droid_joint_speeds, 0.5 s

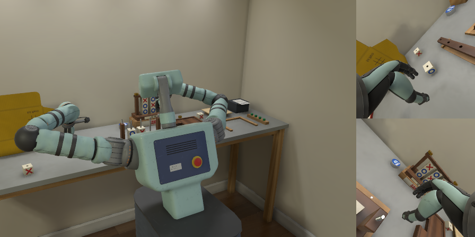R joints 102 70 -54 108 104 -107 95, 607 -189 952, 0 0 -100, 100 -2 0, 48, tips 13 9 105, 18 69 106, 4 69 105. L joints 95 111 -62 129 103 -75 74, 506 337 915, 0 0 -100, -100 -5 0, 51, tips 13 -7 105, 18 -71 105, 3 -72 105. Torso joints 93. Base. Camera -930 544 1526, 82 -46 -34, -48 -88 2

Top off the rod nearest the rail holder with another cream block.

[0.00, 0.00, 0.00, 0.00, 0.00, 0.00, 0.00, 0.41, 0.000, 0.000, 0.000, 0.000, 0.000, 0.000, 0.000, 0.000, 0.000, -0.23, 0.45, -0.28, -0.34, 0.10, 0.65, -0.90, 0.36, 0.000, 0.000, 0.000, 0.000, 0.000, 0.000, 0.000, 0.000, 0.000, 0.000, 0.000, 0.000, 0.000]
